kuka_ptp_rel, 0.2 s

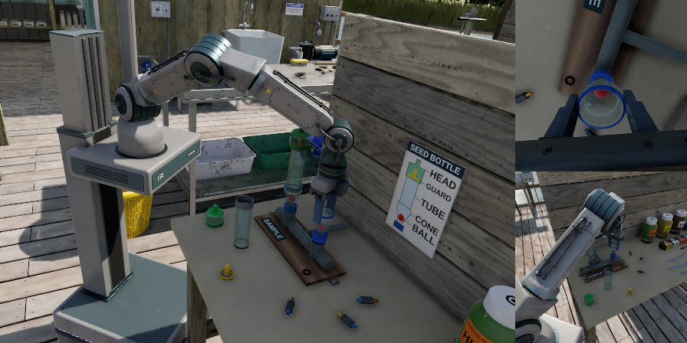R joints 27 56 34 71 -31 62 -150, 688 -100 157, 0 -1 -100, 36 93 0, 52. Torso joints 536. Camera 760 -965 701, -26 85 -46, 94 33 8

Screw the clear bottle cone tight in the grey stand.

PTP_REL {A1 -0.94, A2 -0.31, A3 -1.75, A4 -0.13, A5 1.55, A6 -0.40, A7 7.10}
GRIP(47.4)
